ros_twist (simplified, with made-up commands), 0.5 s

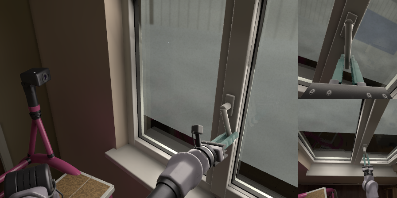R 753 275 1331, 30 95 1, 91 -29 30, 17. Camera 831 -420 1755, -43 80 -41, 88 47 -1

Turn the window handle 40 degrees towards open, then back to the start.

twist: {linear: {x: -0.047, y: 0.013, z: -0.007}, angular: {x: 0.16, y: 0.50, z: -0.01}}
gripper: {position: 0.000}
